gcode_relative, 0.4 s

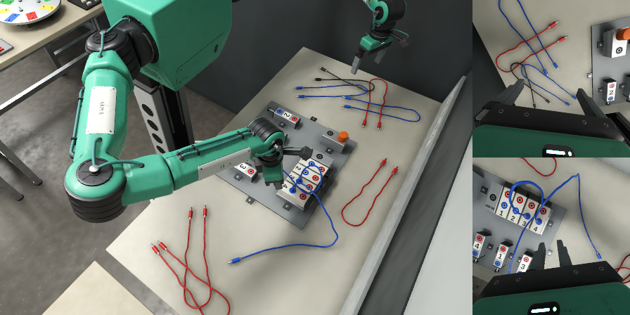R 550 -165 185, 20 14 -97, 57 -82 0, 24. L 556 431 210, -1 0 -100, -39 -92 1, 110. Base. Camera 725 -598 956, -34 46 -82, 81 59 -1

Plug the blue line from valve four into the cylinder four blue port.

T1 G91 G1 X17.2 Y-68.1 Z0.5 A-14.3 B18.6 C4.2 S31.3
T2 G91 G1 X-0.1 Y-0.5 Z0.2
